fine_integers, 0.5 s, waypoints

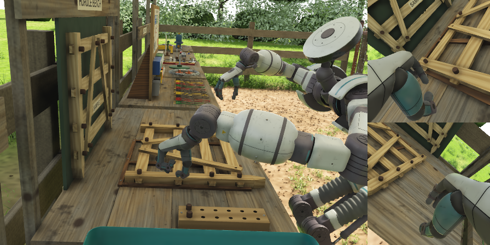R 528 -424 159, -1 0 -100, 98 17 -1, 52, tips 21 22 153, 30 94 155, 5 94 155. L 826 454 76, 3 -1 -100, -83 55 -3, 11, tips 24 -36 133, 26 -81 135, 9 -54 92. Base. Camera 834 1540 588, -3 -96 -29, -100 2 5
52801,-42420,15896,-20171,-24027,127,5182,2132,2172,15326,3026,9395,15471,540,9393,15454,82587,45437,7562,-14812,27489,-390,1128,2402,-3575,13312,2619,-8068,13489,894,-5419,9228,0,0,0

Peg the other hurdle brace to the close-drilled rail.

52800,-42420,15896,-20175,-24029,147,5166,2119,2186,15327,3023,9408,15471,545,9387,15448,77476,63432,6204,-14841,27503,-345,1144,2412,-3530,13310,2617,-8072,13484,896,-5422,9183,2,5,1
